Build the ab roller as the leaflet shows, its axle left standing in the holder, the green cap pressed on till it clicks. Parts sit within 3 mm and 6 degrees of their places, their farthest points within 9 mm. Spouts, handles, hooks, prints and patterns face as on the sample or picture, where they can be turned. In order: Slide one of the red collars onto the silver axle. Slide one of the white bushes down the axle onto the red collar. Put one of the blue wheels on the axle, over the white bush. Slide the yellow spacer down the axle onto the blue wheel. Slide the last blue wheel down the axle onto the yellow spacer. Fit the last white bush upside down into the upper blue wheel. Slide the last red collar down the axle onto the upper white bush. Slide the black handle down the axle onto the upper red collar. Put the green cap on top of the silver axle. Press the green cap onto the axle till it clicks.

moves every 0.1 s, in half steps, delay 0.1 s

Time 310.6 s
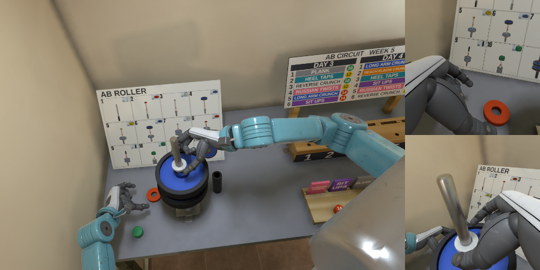C551 R476654354433562459448501585037t515511625i515582625m506544574e588651370 L436704354555573541560500420052t515499624i515408625m506457574e449671247

R500532500
R500534500
R500532500
R500526500
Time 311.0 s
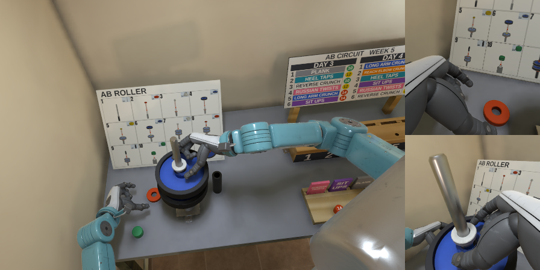C551 R477660353434562458448502585037t515511624i515582625m506544574e589655369 L436704354555573541560500420052t515499624i515408625m506457574e449671247

R502518501
hold
hold
hold
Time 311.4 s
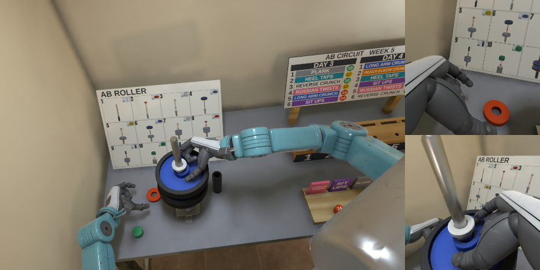C551 R477664353434562458448501585037t515511624i516582625m506544574e590657368 L436704354555573541560500420052t515499624i515408625m506457574e449671247

R500500500502498501500t500505500i500495500
R500498500
hold
Rt499504500i499495500
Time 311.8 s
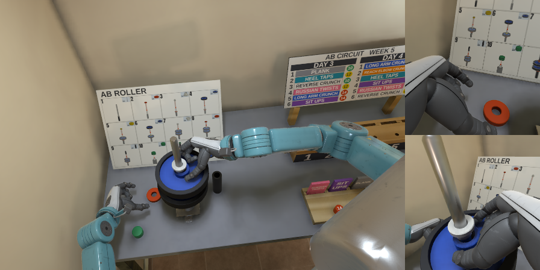C551 R477663353434562458447500585031t516515624i516578625m506544574e590657368 L436705354555573541560500420052t515499624i515408625m506457574e449671247

Rt499504500i499495500
R500498500
Rt500504500i500495500
Rt500502500i500498500
R497500500t501507499i501493499m500500499
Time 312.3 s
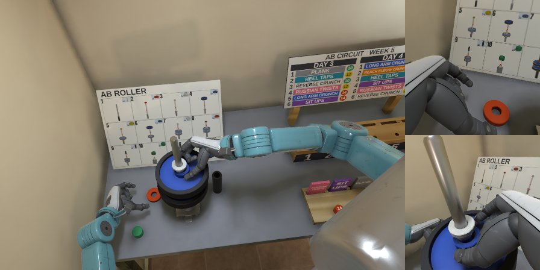C551 R477663353434562458447500585026t515518625i515574625m506544574e590657368 L436705354555573541560500420052t515499624i515408625m506457574e449671247

Rt501512498i502489498m500500497
R496498499t501513497i502487497
R497498498t501514497i501486497m500500497
R497500498i501486497m500500497
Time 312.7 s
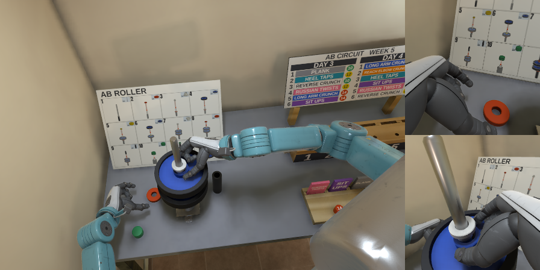C551 R476663353434562458447501585024t515519624i515573625m506544571e589657368 L436705354555573541560500420052t515499624i515408625m506457574e449671247

Rm500500497
Rm500500497
hold
Rm500500497
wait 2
R498500499t502513498m500501497
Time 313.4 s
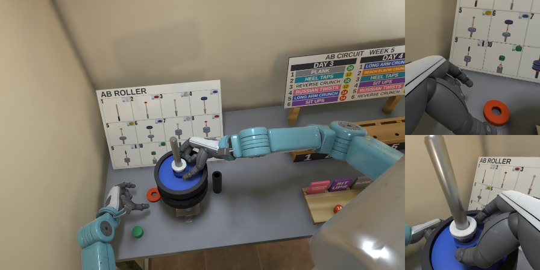C551 R476663353434562458447500585024t515519624i515573625m507544565e589657368 L436705354555573541560500420052t515499624i515408625m506457574e449671247

R497500498
R497500498
R497500498
hold
